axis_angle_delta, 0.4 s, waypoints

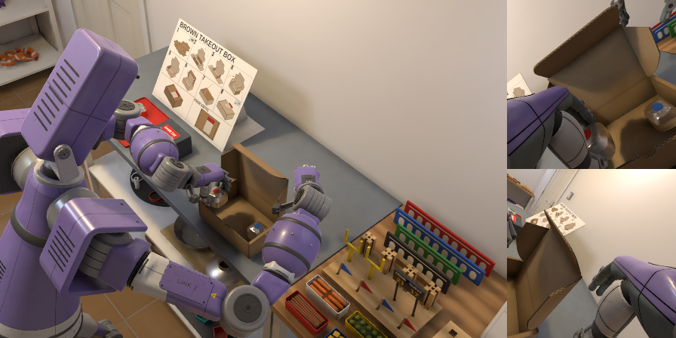R 593 -217 189, 29 26 -92, 59 71 39, 63, tips 15 8 125, 21 85 125, 4 85 125, -13 86 121. L 455 -26 112, 21 3 -98, -97 -11 -21, 48, tips 15 -14 124, 21 -77 126, 4 -77 125, -12 -72 121. Base. Camera -172 -927 1272, 46 55 -69, 77 -63 1

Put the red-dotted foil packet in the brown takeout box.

right position: 0.0 0.0 0.0; gripper: 6.3; thumb: 0.0 0.0 0.0; index: 0.0 0.0 0.0; ring: 0.0 0.0 0.0
left position: 2.7 -6.1 -1.3; rotation: -0.15 -0.02 -0.99 3.0; gripper: 3.3; thumb: 0.1 -0.9 -0.1; index: 0.0 0.4 0.0; middle: 0.0 0.5 -0.1; ring: -0.1 0.1 0.0
base: 0.0 0.0 0.0
